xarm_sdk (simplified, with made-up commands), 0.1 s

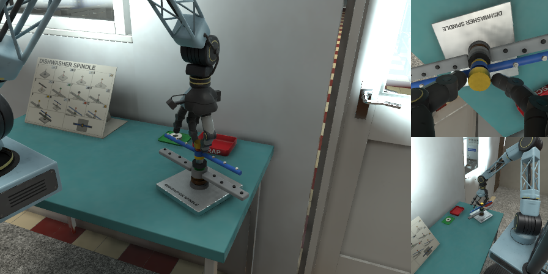R 568 -231 177, 0 0 -100, 45 89 0, 36, tips 0 -31 175, 30 106 170, 0 28 178, -30 108 170. Camera -197 -793 669, 73 52 -45, 58 -81 1
arm.set_servo_cartesian([568.2, -230.9, 177.3, -180.0, -0.2, 153.2])
arm.set_gripper_position(199)
arm.move_thumb(0.0, -31.0, 175.3)
arm.move_index(30.3, 105.7, 170.4)
arm.move_middle(0.0, 27.9, 177.7)
arm.move_ring(-30.3, 107.7, 169.7)

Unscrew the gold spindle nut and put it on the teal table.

arm.set_servo_cartesian([567.4, -230.4, 177.1, -180.0, -0.2, 127.2])
arm.set_gripper_position(204)
arm.move_thumb(0.0, -31.2, 175.2)
arm.move_index(30.3, 121.7, 159.4)
arm.move_middle(0.0, 28.2, 177.9)
arm.move_ring(-30.3, 121.7, 159.6)
